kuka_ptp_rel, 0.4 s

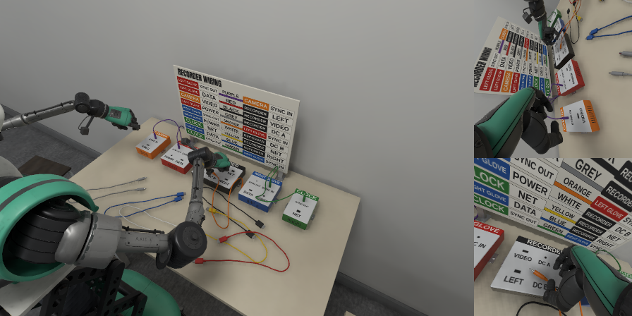R joints 41 37 -46 86 28 -61 55, 595 -204 78, 4 17 -98, 97 -25 -1, 11, tips 17 29 106, 17 66 108, 6 43 74, -10 40 66, -22 40 60. L joints 45 55 -48 106 60 -52 -34, 547 193 179, 43 19 -88, -40 92 1, 10, tips 18 -29 106, 17 -65 108, 6 -43 74, -10 -40 66, -21 -39 60. Torso joints 318. Base. Camera -30 -670 917, 61 36 -70, 49 -87 -1

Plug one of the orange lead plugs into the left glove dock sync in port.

R: PTP_REL {A1 -0.35, A2 -1.09, A3 0.04, A4 0.55, A5 -2.77, A6 -1.99, A7 3.70}
R: GRIP(11.0)
L: PTP_REL {A1 -0.01, A2 0.01, A3 0.01, A4 -0.06, A5 0.07, A6 0.03, A7 -0.07}
L: GRIP(10.3)
